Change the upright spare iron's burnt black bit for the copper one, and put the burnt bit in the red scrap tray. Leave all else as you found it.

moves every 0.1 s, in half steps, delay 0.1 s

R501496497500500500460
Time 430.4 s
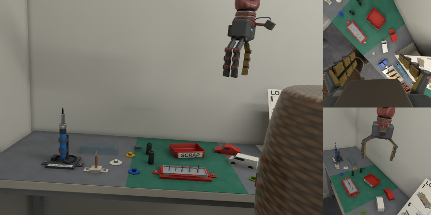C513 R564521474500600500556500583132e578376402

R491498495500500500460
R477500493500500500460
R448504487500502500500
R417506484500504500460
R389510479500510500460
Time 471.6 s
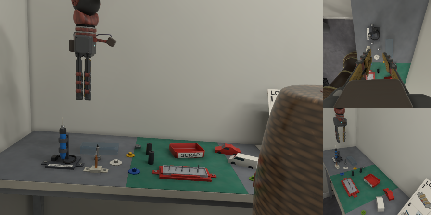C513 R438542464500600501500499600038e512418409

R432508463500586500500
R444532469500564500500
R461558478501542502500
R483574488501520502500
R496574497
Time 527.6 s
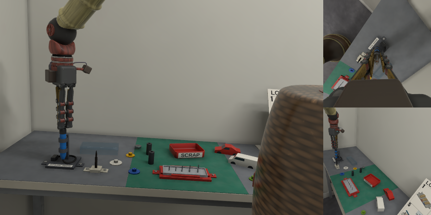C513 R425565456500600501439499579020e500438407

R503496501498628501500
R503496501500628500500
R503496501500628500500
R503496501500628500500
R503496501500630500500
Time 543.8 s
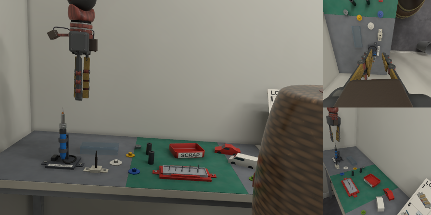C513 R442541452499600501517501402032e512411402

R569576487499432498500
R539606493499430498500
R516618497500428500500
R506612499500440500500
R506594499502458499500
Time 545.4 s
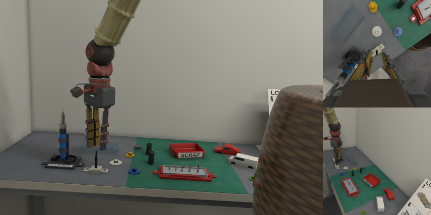C513 R455579450500600500581500441032e510429409

R504552503
R503544501
R502530499
R504520498
R504508498
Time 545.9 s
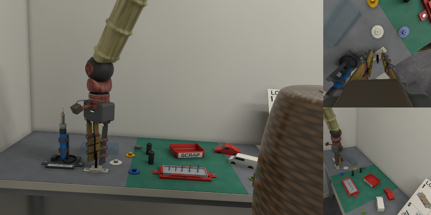C513 R455591450500600500580499441028e507439411

hold
hold
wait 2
R502498499501500502472
hold
hold
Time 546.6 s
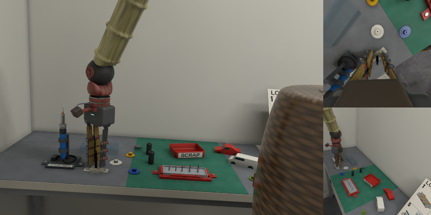C513 R455593450499600500580500441028e507440411

hold
hold
hold
hold
hold
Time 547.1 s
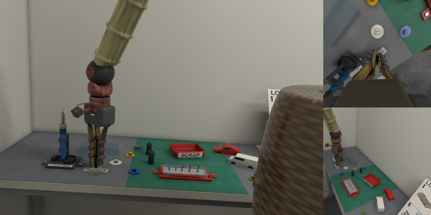C513 R455593450499600500580501441008e507440411

hold
hold
R503484501
R503468501
R505450502
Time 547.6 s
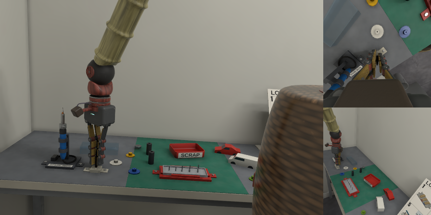C513 R455591450499600500581501441007e507439411

R511442504
R526438514500502500500
R550442527499504498500
R579460545501510497500
R601482559503514496500
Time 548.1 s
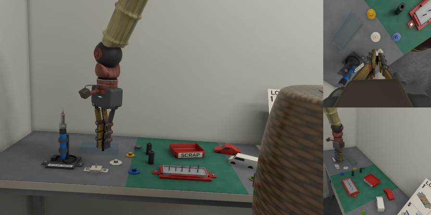C513 R461578454499600501579501439007e513428411

R615498565506516493500
R617502571510518489500
R619504570517518483500
R619504570521518479500
R618502568527518472500
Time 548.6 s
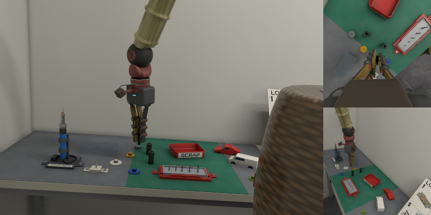C513 R489578472508599508570500428007e525424419

R616502565530518464500
R607500563532516461500
R599500560532512461500
R592500554528510465500
R582498548520506473500
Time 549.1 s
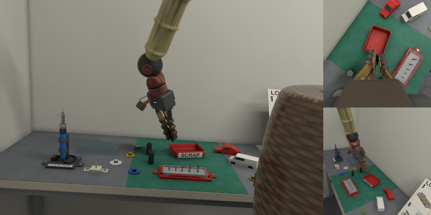C513 R517579488537589527559500420007e529430423

R561498536513504485500
R539498522
R519498509503500496500
hold
hold
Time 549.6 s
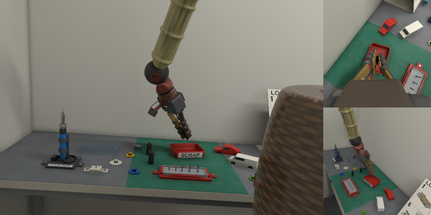C513 R528580495546583532557500418007e532435426

hold
hold
Re493500508
hold
hold
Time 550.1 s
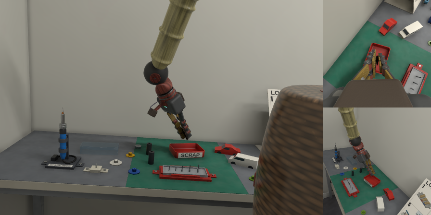C513 R528580495546583532557500418007e531435426

hold
hold
hold
R498496496
hold
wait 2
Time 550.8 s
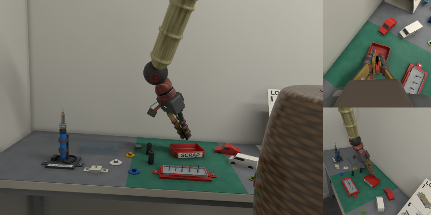C513 R528580495546583532557500418007e531435426

R504504498
R507516501
R513536505
R516548510
R518546509
R514534507
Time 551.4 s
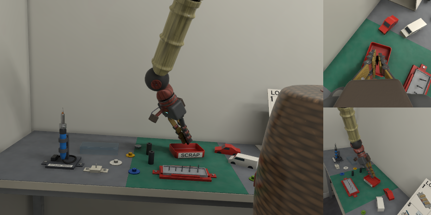C513 R530587496546583532557500418007e531441428

R511522504
R507514501503498501513
hold
R501500497500500500500
hold
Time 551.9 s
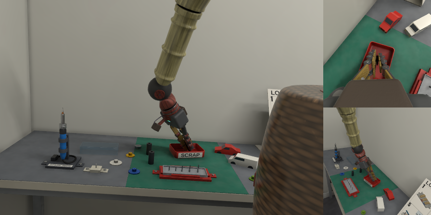C513 R532594498546582533558501418007e532446430

hold
hold
hold
hold
hold
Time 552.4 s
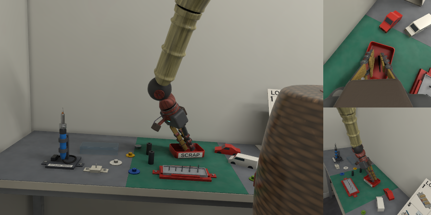C513 R532594498546583532557500418020e532446430

hold
hold
R497484495501500502510
R491468491501500502540
R484446485498500505540
